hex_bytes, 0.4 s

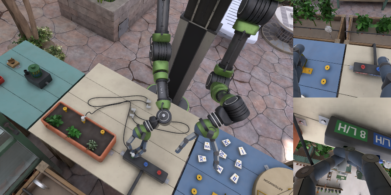R 65 935 281, -30 69 -66, 95 25 -17, 0, tips 0 -5 141, 12 -6 141, -12 14 146. L 295 704 205, -22 63 -74, -91 14 39, 126, tips 0 75 145, 12 -74 147, -12 -74 147. Base. Camera 1006, 12 83 55, 99 -14 0

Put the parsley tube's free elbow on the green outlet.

7EA7FD7D6800800800CBE8006D485F8008C78398008CA83380180080E800800800000800800800800800800800800800800800800
